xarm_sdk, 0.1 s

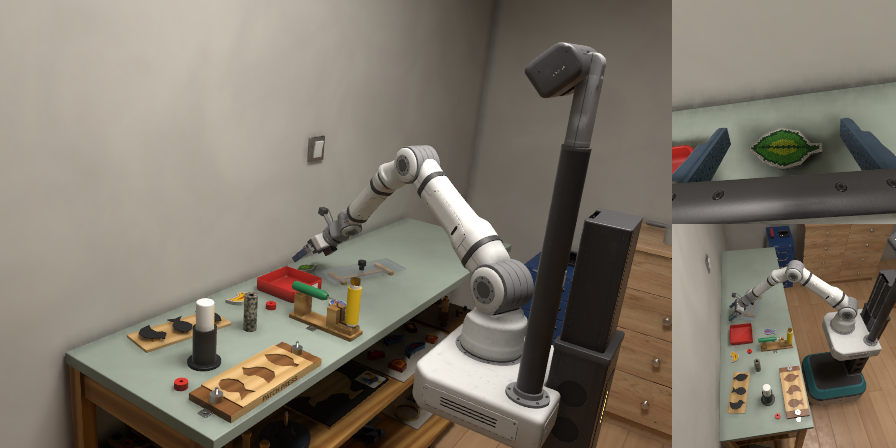R 794 -251 860, 73 -7 -68, -8 -100 1, 110. Base. Camera -323 1311 1564, 52 -80 -29, -82 -56 8
arm.set_servo_cartesian([794.0, -250.6, 860.2, 178.8, -47.0, -3.5])
arm.set_gripper_position(850)
base.move(0.0, 0.0, 0.0)

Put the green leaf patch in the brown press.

arm.set_servo_cartesian([795.5, -248.9, 838.9, 179.5, -47.1, -4.0])
base.move(0.2, 0.0, 0.0)
